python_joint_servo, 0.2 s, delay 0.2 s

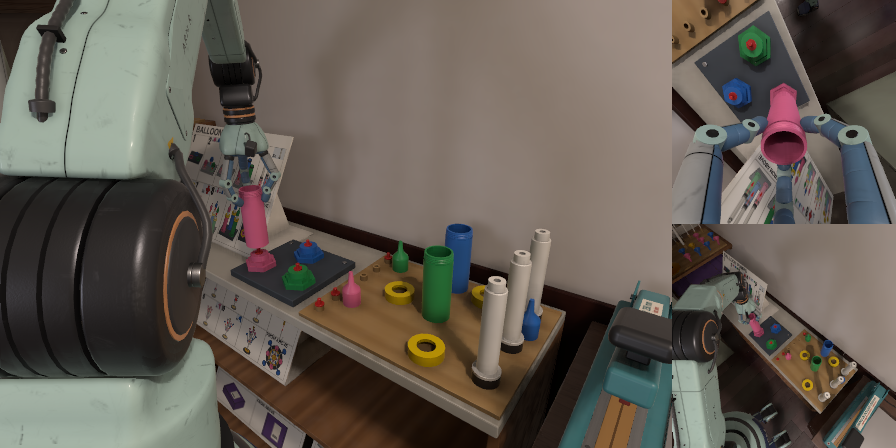R joints -58 36 84 -7 57 -73, 290 484 179, -1 0 -100, -70 71 0, 42, tips 0 -29 146, 25 15 146, -25 14 146. Torso joints 284. Base. Camera -22 -268 448, 52 75 -40, 81 -59 -5
arm.servo_j([-1.018, 0.633, 1.462, -0.128, 0.990, -1.265])
arm.gripper.move(0.042)
arm.move_thumb(0.000, -0.029, 0.146)
arm.move_index(0.025, 0.015, 0.146)
arm.move_middle(-0.025, 0.014, 0.146)
torso.move(0.284)
base.move(0.000, 0.000, 0.000)

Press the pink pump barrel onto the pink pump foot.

arm.servo_j([-1.016, 0.635, 1.470, -0.129, 0.977, -1.266])
arm.gripper.move(0.027)
arm.move_thumb(0.000, -0.009, 0.138)
arm.move_index(0.001, -0.001, 0.133)
arm.move_middle(0.000, 0.000, 0.132)
